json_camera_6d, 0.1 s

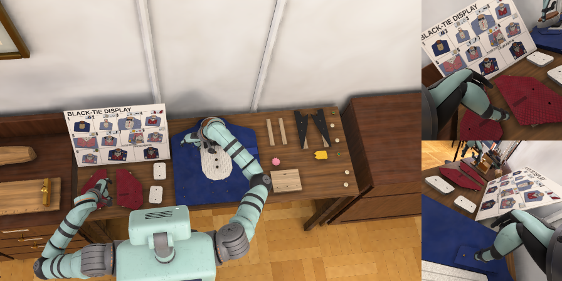R -91 29 1954, -10 48 87, -98 -21 1, 41, tips 13 2 104, 13 75 105, 5 36 62. L -427 211 1874, 29 33 90, 11 92 -38, 40, tips 13 -2 105, 13 -72 105, 5 -36 62. Base. Camera 2761, 3 -40 -91
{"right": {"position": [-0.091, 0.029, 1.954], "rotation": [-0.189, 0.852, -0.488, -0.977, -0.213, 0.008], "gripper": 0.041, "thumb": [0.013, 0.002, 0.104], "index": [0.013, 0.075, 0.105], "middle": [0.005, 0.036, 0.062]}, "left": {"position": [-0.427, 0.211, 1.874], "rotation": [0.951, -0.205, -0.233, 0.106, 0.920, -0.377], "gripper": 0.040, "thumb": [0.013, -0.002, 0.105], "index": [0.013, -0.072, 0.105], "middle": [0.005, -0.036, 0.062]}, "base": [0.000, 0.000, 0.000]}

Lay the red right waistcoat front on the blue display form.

{"right": {"position": [-0.113, 0.040, 1.928], "rotation": [-0.322, 0.802, -0.503, -0.939, -0.338, 0.063], "gripper": 0.027, "thumb": [0.013, 0.010, 0.104], "index": [0.013, 0.068, 0.105], "middle": [0.005, 0.036, 0.062]}, "left": {"position": [-0.428, 0.221, 1.897], "rotation": [0.951, -0.205, -0.232, 0.106, 0.920, -0.376], "gripper": 0.026, "thumb": [0.013, -0.014, 0.105], "index": [0.013, -0.065, 0.105], "middle": [0.005, -0.036, 0.061]}, "base": [0.000, 0.000, 0.000]}
